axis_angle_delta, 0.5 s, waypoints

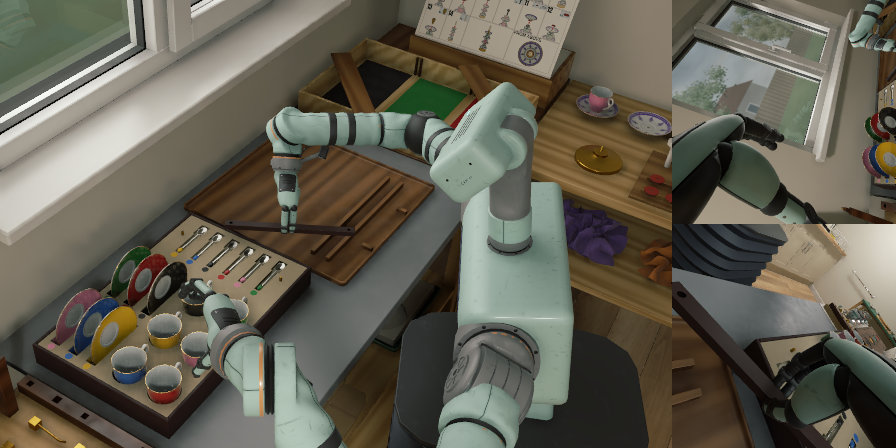R 460 -342 96, -1 0 -100, -12 99 0, 12, tips 13 29 104, 18 53 105, 4 53 105. L 471 310 451, 59 -26 -77, -30 81 -50, 81, tips 13 10 103, 18 -89 104, 3 -90 105. Camera 241 1026 1259, 7 -77 -64, -99 -15 7

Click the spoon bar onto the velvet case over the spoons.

right position: 9.8 6.7 0.2; rotation: 0.01 -0.02 -1.00 27.5; gripper: 0.0; thumb: 0.1 0.9 -0.3; index: 0.0 -0.5 -0.2; middle: 0.0 -0.3 -0.2
left position: 0.0 0.0 0.0; rotation: -0.89 -0.26 -0.37 0.1; thumb: 0.0 0.0 0.0; index: 0.0 0.0 0.0; middle: 0.0 0.0 0.0
